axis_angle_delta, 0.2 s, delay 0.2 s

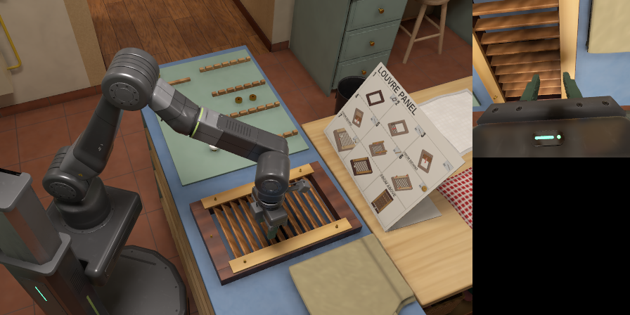R 64 -556 988, 0 0 -100, -79 -62 0, 44. Base. Camera -555 -635 2001, 62 16 -76, 26 -97 0

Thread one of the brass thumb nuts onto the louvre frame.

position: 9.0 3.6 -0.5; rotation: 0.00 0.01 1.00 13.2; gripper: 4.1
base: 0.0 0.0 0.0
